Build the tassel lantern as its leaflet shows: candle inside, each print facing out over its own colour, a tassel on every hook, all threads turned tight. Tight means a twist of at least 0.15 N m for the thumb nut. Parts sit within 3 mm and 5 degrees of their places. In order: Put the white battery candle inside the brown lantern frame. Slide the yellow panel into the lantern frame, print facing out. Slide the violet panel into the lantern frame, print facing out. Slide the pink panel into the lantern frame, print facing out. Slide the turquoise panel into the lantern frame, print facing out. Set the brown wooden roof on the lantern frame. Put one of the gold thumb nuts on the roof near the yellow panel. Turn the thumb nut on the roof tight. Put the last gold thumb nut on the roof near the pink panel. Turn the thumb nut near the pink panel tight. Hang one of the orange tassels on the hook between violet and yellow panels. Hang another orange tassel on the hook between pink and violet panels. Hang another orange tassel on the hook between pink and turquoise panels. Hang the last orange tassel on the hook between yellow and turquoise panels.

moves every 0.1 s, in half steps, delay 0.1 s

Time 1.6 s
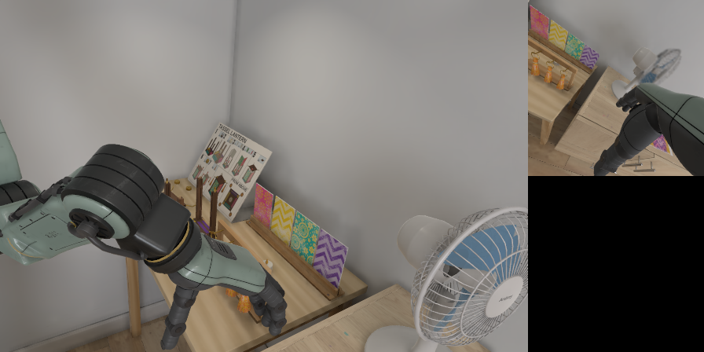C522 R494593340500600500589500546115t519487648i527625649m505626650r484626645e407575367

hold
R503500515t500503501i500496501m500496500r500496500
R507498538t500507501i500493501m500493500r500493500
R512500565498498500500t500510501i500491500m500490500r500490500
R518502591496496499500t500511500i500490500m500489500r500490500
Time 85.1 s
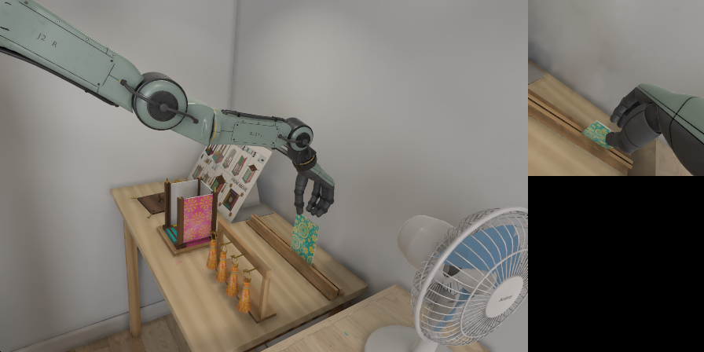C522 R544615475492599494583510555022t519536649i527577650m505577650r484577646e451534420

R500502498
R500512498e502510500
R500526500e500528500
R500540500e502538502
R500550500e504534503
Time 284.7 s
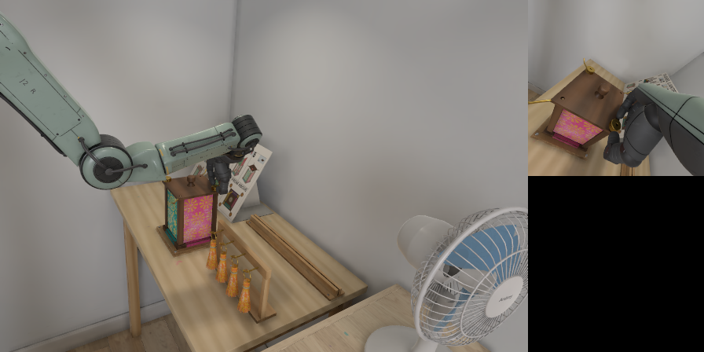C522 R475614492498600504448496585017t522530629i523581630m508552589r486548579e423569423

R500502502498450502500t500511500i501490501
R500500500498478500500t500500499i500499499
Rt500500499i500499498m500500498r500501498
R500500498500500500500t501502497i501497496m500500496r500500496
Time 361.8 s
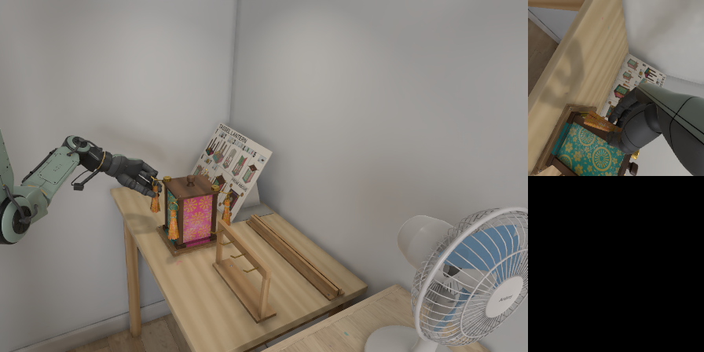C522 R422628503586547479515516597014t520537648i531572650m508566650r487549580e374598400

Rt501510498i499494499m500498498r500500496
Rt501511497i499495498m499496497
Ri499495499m499495498r500500496
Rr500500497
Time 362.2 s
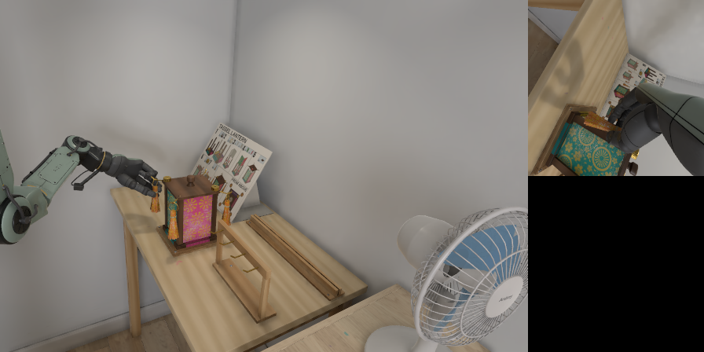C522 R423628503586547479515516597011t519539648i531571650m508567649r487549576e374598400

Rt501509498i499494498r500500497
Rr500501497
hold
Ri499495499r500501497
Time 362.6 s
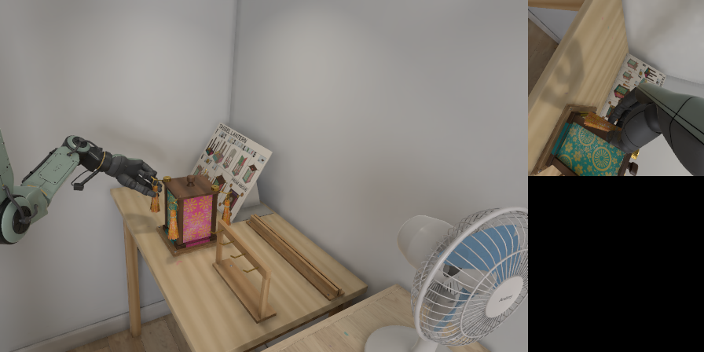C522 R422628503586547479515516597010t519539648i531570650m508566650r487549572e375598400

R500498500503500505500
R500498500507500507500r500501497
R500500500507500505500
R500500500508500503500
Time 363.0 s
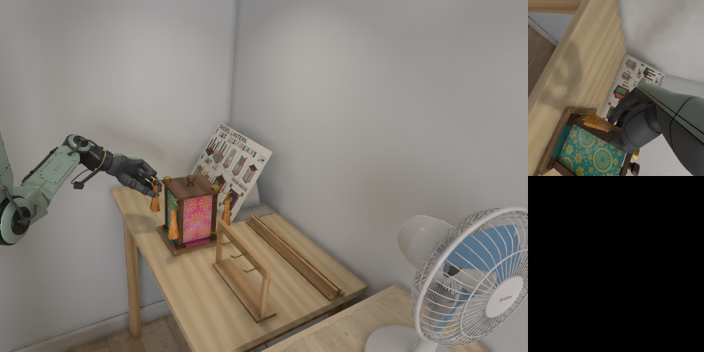C522 R422627503584550480515514598010t519539648i530570650m508566650r487550569e375598400

R500500500504500503500r500501499
hold
hold
Rt500506499i500497499m500498499
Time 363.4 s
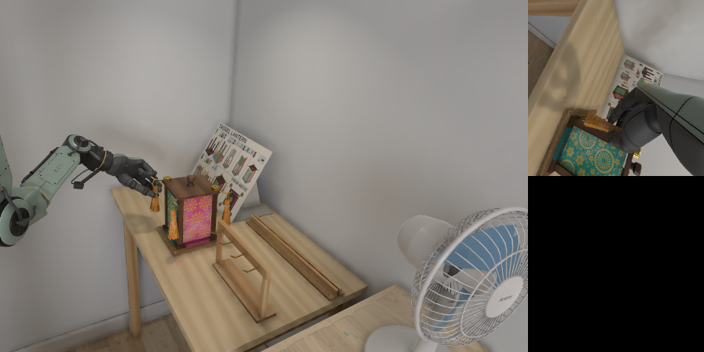C522 R422628503583552481515512598010t519539648i530570650m508566650r487551568e375598399

Rt500501500i500499500m500499500
Rt500499500i500501500m500501500
hold
Ri500501500m500501500
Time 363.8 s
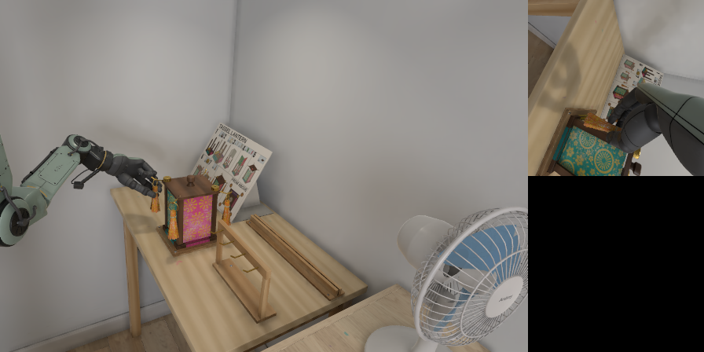C522 R422628503583552481515512598013t519537649i531571651m508567650r487552568e375598399

Rt500499500i500502500m500501500
Rt500497500i500504500m500504500
Rt501492500i500509500m500510500r500498505
Rt501494500i500507500m500511500r500499506
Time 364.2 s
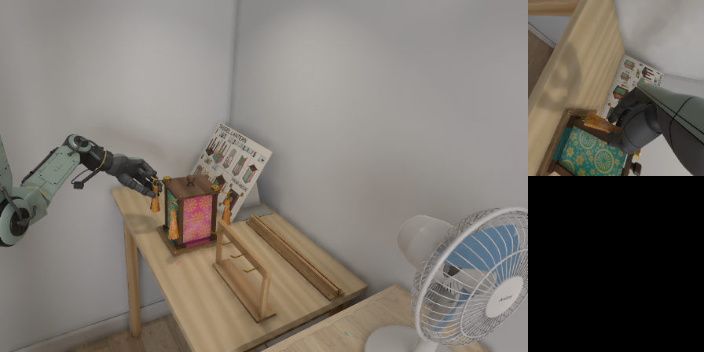C522 R422628503583552481515512598018t519535649i531574650m508570650r487551568e375598399

Rt501497500r500499506
Rt500501500r500499506
Rt500502500r500499505
Rr500499505
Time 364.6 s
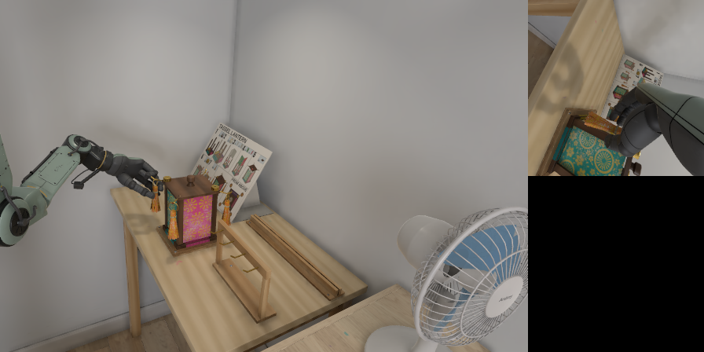C522 R422628503583552481515512598030t520531649i531580650m508580650r487549576e375598399

hold
hold
R482496497
R462490495
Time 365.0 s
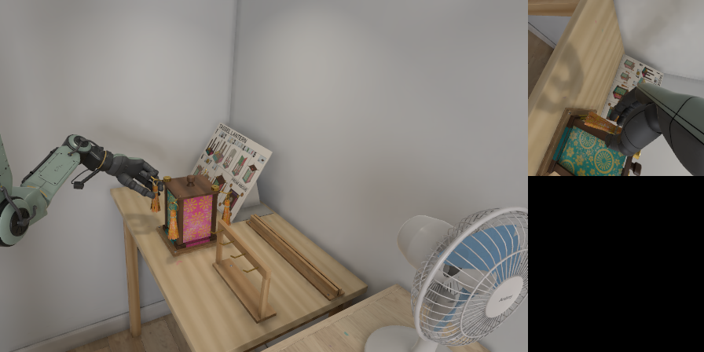C522 R422628503583552481515512598028t520532649i531580650m508580650r487549580e375598399

R452476493
R450460497t500499500i500501499m500502500
R445444510t500495500i500505499m500505500
R443434524t500492500i500508500m500508500
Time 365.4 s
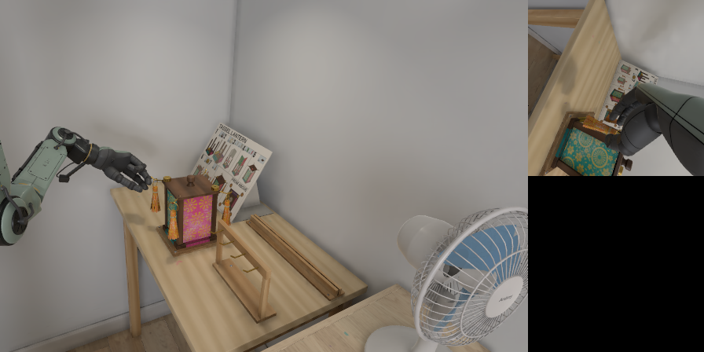C522 R411621502583552482514512598030t520532649i531580650m508581650r487549580e374598399

R444436530t500489500i500511500m500510500
R446444531t500491500i500509500m500509500
R459456525
R472470517
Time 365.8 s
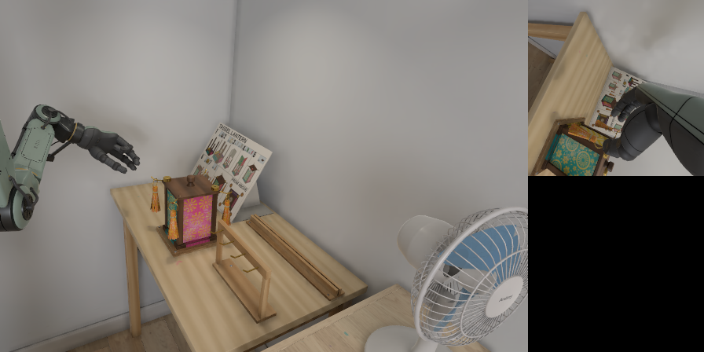C522 R399608509583552482514512598052t519521649i531592650m508592650r487549580e371597409

R488486508
R498496502
hold
hold
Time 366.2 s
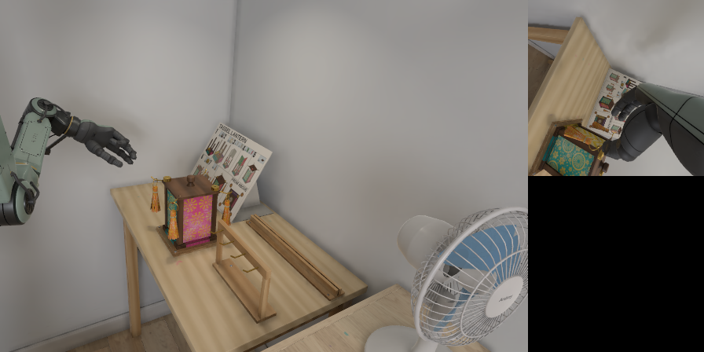C522 R397605510583552481515512598055t519519649i531593650m508593650r487549580e369596413

hold
hold
hold
hold
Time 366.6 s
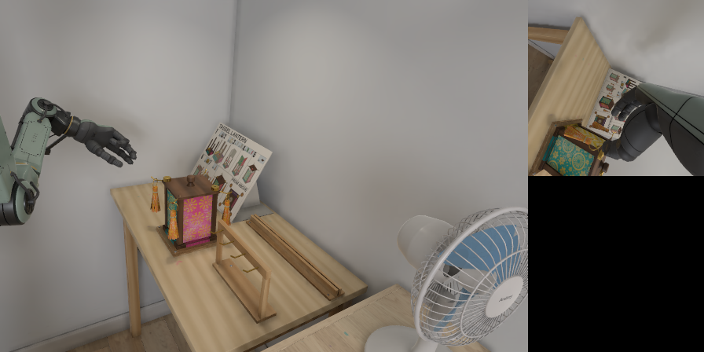C522 R397605510583552481515512598055t519519649i531593650m508593650r487549580e369596413

hold
hold
hold
hold
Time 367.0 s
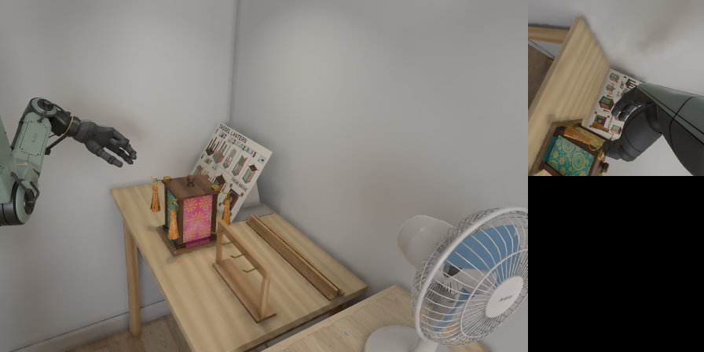C522 R397605510583552481515512598055t519519649i531593650m508593650r487549580e369596413

done
